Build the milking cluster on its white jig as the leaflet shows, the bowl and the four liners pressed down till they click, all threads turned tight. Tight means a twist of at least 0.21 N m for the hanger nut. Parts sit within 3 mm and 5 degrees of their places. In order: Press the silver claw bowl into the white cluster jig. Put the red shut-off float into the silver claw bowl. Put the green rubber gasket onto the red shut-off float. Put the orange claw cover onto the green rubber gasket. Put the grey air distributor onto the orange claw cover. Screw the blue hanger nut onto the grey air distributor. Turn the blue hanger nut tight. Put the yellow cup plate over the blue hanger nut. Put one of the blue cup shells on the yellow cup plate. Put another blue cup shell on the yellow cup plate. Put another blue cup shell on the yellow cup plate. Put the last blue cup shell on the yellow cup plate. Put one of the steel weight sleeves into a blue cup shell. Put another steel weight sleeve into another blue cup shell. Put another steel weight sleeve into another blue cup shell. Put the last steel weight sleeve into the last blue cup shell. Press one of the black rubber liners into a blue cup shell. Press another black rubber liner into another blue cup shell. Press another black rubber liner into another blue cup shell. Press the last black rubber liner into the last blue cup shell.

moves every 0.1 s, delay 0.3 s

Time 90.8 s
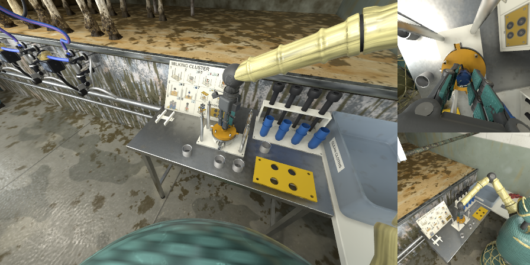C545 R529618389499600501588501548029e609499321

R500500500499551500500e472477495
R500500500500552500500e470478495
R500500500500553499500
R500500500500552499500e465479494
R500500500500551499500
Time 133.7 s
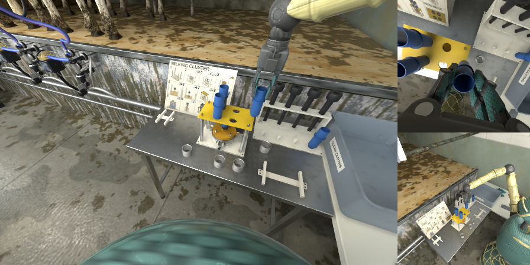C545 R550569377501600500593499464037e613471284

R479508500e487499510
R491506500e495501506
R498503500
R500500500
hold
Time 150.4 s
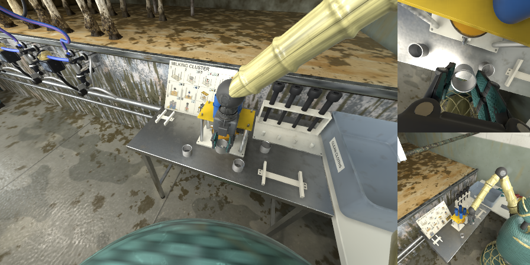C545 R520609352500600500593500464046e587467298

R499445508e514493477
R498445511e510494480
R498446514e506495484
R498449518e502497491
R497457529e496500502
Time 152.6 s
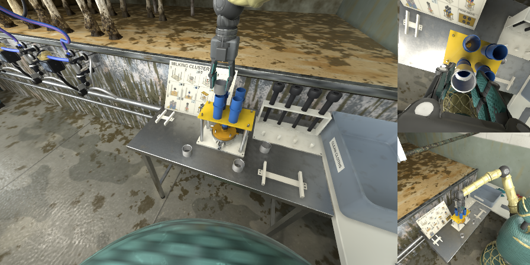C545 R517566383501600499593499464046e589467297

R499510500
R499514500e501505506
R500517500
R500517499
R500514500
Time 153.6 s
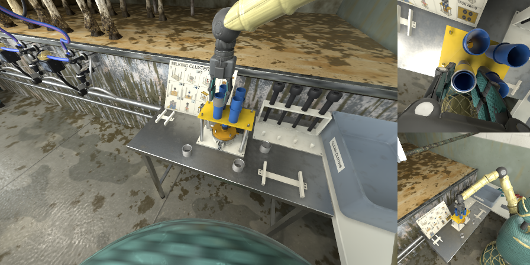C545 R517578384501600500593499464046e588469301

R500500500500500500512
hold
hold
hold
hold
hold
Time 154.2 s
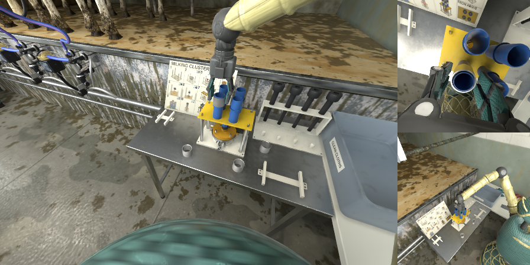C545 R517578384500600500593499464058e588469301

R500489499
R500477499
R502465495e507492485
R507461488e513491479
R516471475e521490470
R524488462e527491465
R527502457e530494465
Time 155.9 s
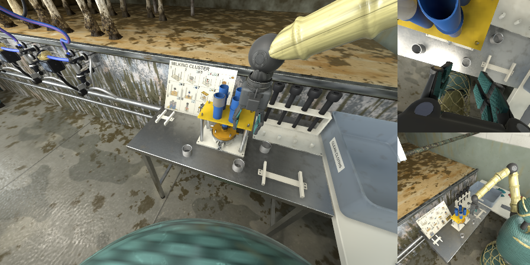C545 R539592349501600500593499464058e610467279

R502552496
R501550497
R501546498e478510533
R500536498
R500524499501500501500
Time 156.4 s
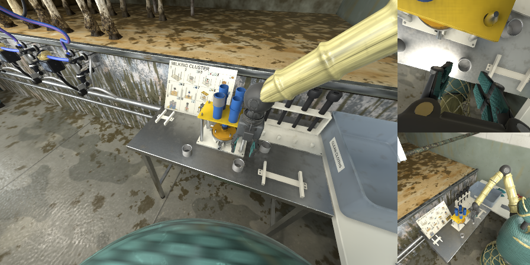C545 R540620346501600499593499464058e601471296

R500511499
R500504499
hold
hold
hold
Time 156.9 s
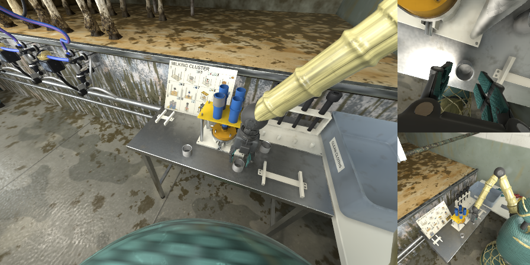C545 R541632345500600500593500464058e595474304

hold
R500509502
R501519503
R501523502e488511519
R500520500
R500512499
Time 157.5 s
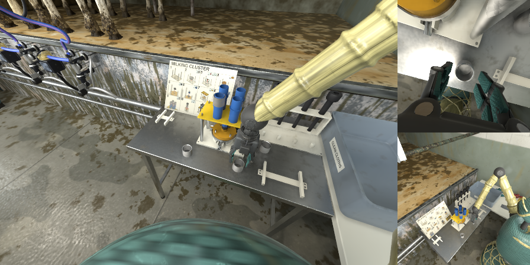C545 R541634346500600500593500464058e592476308

R500504500500500500500
hold
hold
hold
R499499500500500500481
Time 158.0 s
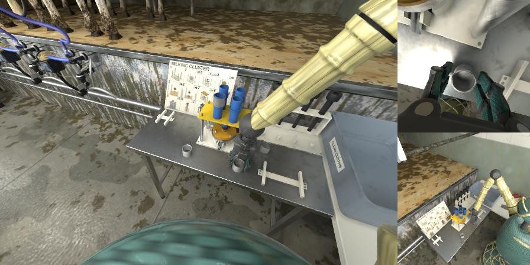C545 R541642346500600500593500464058e589479312

hold
hold
hold
R500498500
R500489500
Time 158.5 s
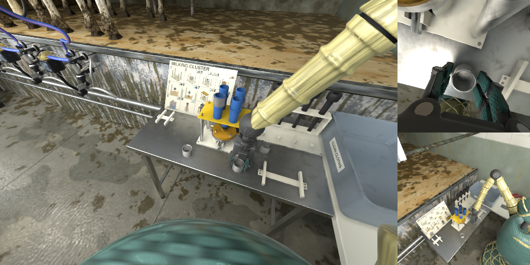C545 R541641346500600500593500464047e589479312

R500477500500500500490
R500462500e526487470
R499450500e532486462
R499445501e531486459
R499444502e528488460
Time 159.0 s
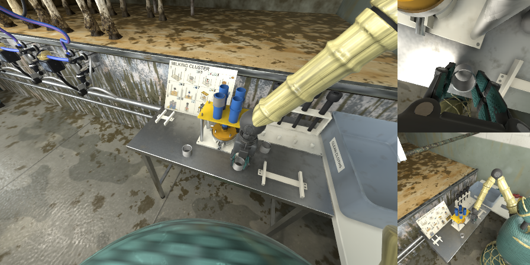C545 R541635346500600500593500464047e595475305

R499445503e524490463
R499444504e520491464
R498444504e516492468
R498444506e513493471
R498445508e509494475
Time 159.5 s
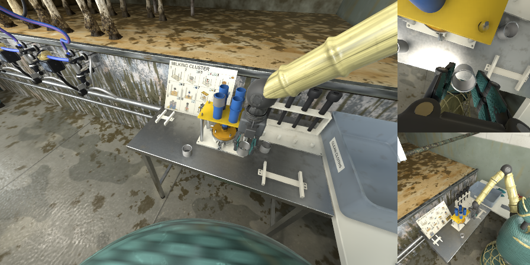C545 R541605347500600500593500464047e609468283

R497446510e505495479
R496446514e501495485
R495449519e497495493
R492458528e490496505
R489469538e483498518
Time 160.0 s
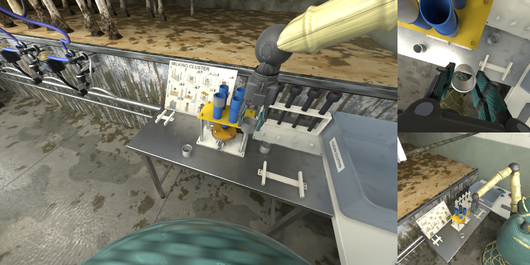C545 R540576351500600500593500464047e613465270

R487484546e479502530
R487498547e479505536
R491509535e485506529
R495513519e491505518
R498510506e497503508
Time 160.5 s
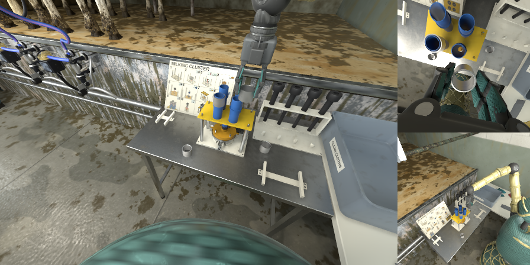C545 R535559369500600499593500464047e605465281

R499504501e499501503
hold
R500500500
hold
hold
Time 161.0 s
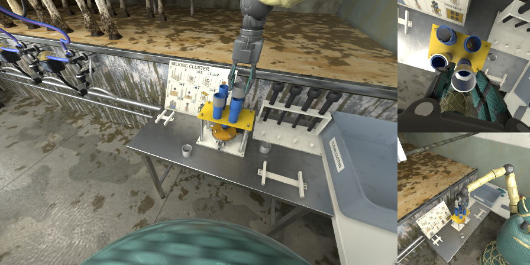C545 R533563377500600500593500464047e603466286

hold
R500505500
R501511500
R501512500
R500509500
R500508499
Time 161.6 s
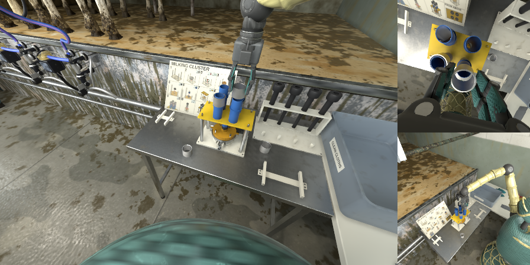C545 R534566377500600500593500464047e603467287

R500510499
R500514500e501505506
R499517500e501505508
R499517500e500504507
R500514500e499503506
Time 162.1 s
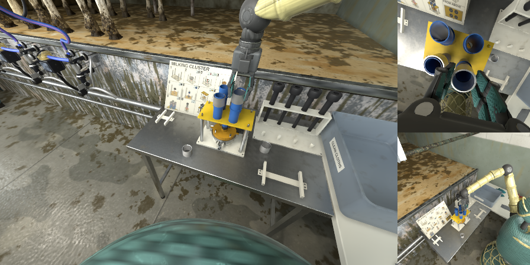C545 R534572377500600500593500464047e602468289

R500507499e500502503
hold
hold
R499499500
R499500500500500500511
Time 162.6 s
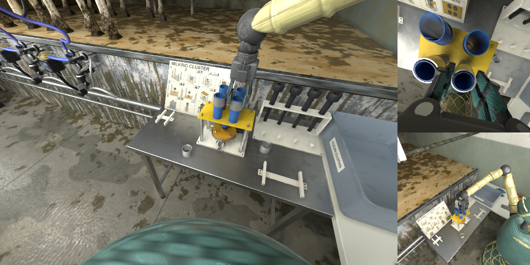C545 R534578377500600500593500464047e602469292

hold
hold
hold
hold
R500500500
hold
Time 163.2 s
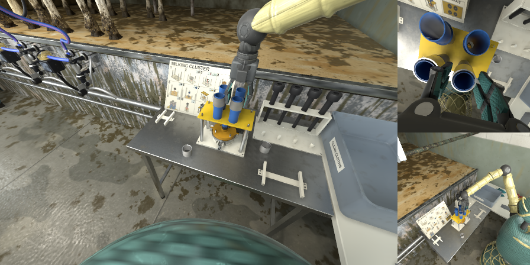C545 R534578377500600500593500464058e602469292

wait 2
R500488500
R498476500
R491464498e497492488
R481461496e491490490
R466472493e479489497
R452488491e469489505
R445504490e463492511
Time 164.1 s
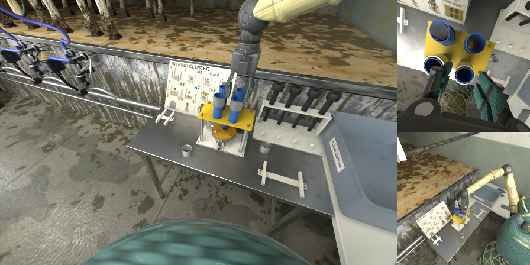C545 R532567377499600500593500464058e601466287

R446512490e463494513
R450520489500500500500e463497516
R453527490e464500518
R459536492e466504520
R466544493e468508522
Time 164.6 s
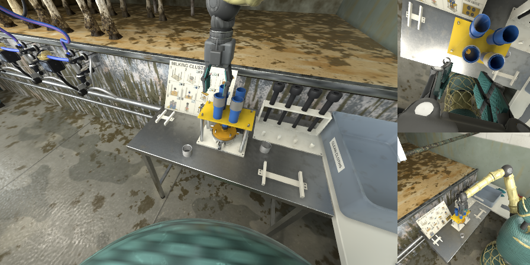C545 R506565372500600500593500464058e582462293

R474549494e471510523
R479553495e473512524
R484554497e474514524
R488555498e475516524
R492555498e476518524
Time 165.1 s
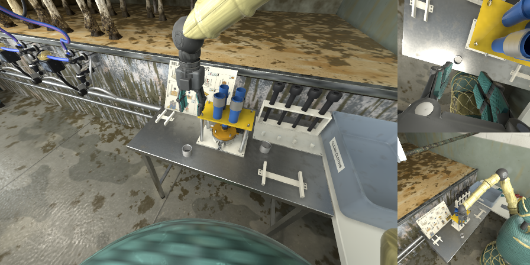C545 R487586368500600500593499464058e564466305

R494555498e475519524
R496555498e475520524
R497551499e476520522
R499540500e482517517
R500526499e488511511
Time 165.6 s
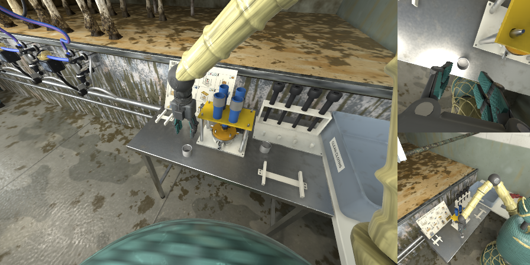C545 R482616367500600499593500464058e551476318

R501513499e493505505
R500504500e497502501
Re499501500
R500500500
hold
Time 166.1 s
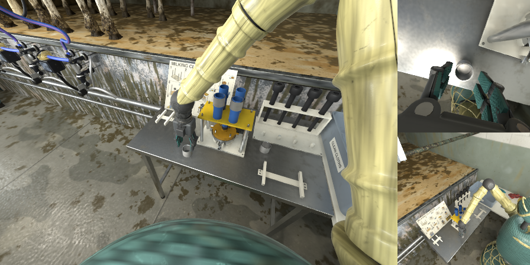C545 R482632367500600500593500464058e545481324

hold
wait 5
R501510500
R501519501
R501523501
R500520500e492511509
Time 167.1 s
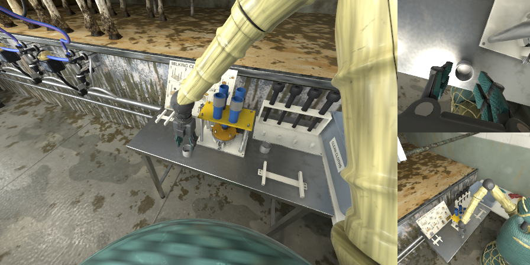C545 R482633367500600500593500464058e544482324

R500511499
hold
R500500500
hold
R500500500500500500481
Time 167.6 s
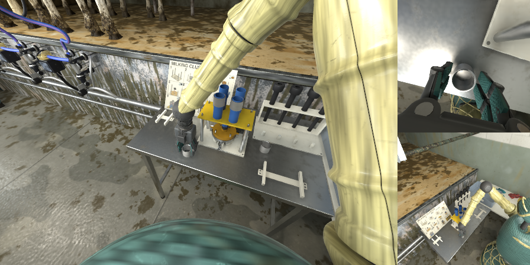C545 R482641367500600500593500464058e541486328

hold
hold
hold
R499498500
R499489500
R500478500500500500490
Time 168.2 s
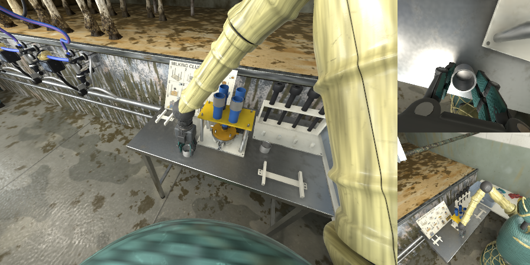C545 R482641367500600500593500464047e541486328

R501464500
R501454500e522479481
R501448501e526479480
R502448501e525480479
R503447503e524481479
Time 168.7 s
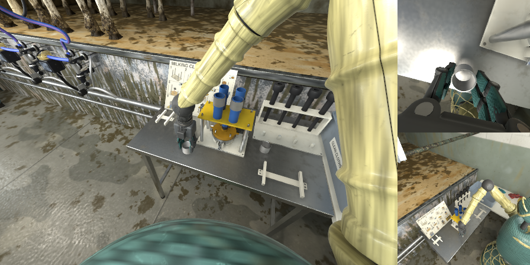C545 R482630367500600500593500464047e547479321

R503448503e523483479
R504448504e522485479
R506448505e521487480
R507448507e521488481
R509449508e520490482
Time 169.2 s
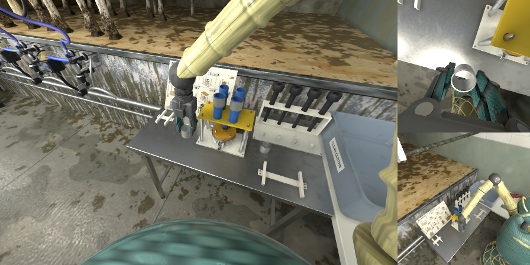C545 R483602369500600500593500464047e560469310

R512450510e520492484
R515452512e519493486
R520456517e519496489
R526461521e519499492
R532472526e520503498
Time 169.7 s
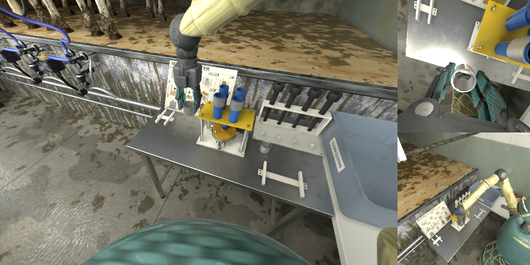C545 R489574373500600500593500464047e571464300

R536482530e521507503
R539492532e520510507
R540497533e519512508
R539502531e517512510
R535506528e515512510
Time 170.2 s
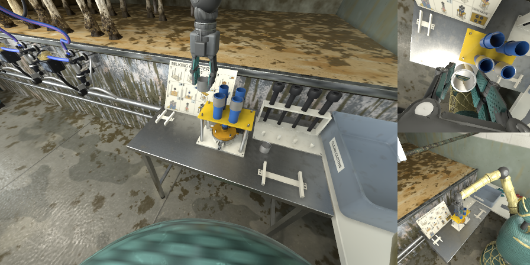C545 R505559386499600499593500464047e582466300

R525509520e510510509
R514511511e505507507
R505508504e501503504
R501503501e500501501
Re499500500
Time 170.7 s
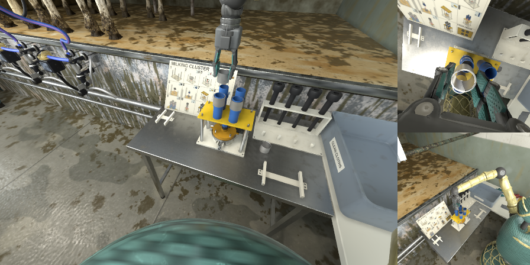C545 R523561399499600499593500464047e589472304

hold
hold
R499506500
R499512501
R500513501
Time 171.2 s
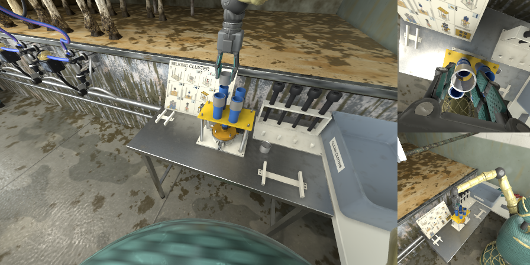C545 R524563400500600500593500464047e589472305

R500509500
R499508499
R499510499e501503504
R500514500e501505505
R500517500e501505506
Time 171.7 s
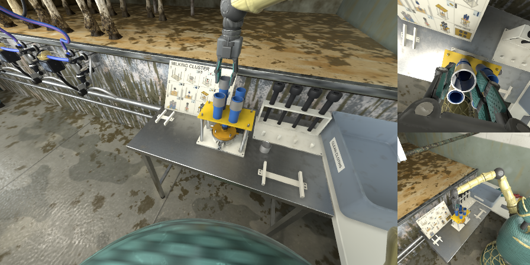C545 R524569401500600500593500464047e589473306

R500516500e500504506
R500514499e499503505
R500509499e499503503
Re500501501
hold
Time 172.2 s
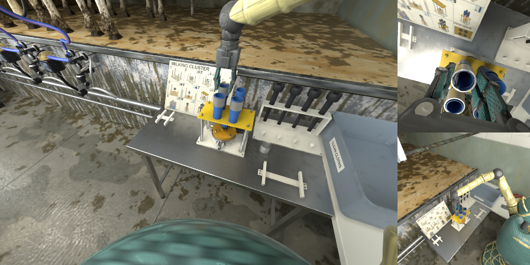C545 R524577400500600500593500464047e589476309

hold
R500501500500500499511
hold
hold
R499499500
hold
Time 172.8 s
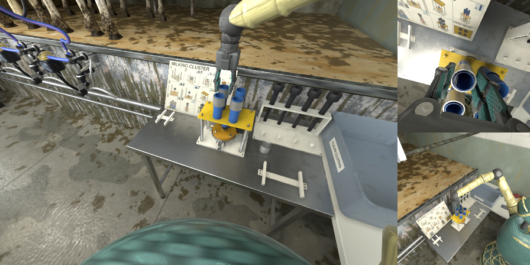C545 R524578400501600499593499464056e588476310

hold
R500500500
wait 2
R500489500
R501477499e504495492
R506465496e509492485
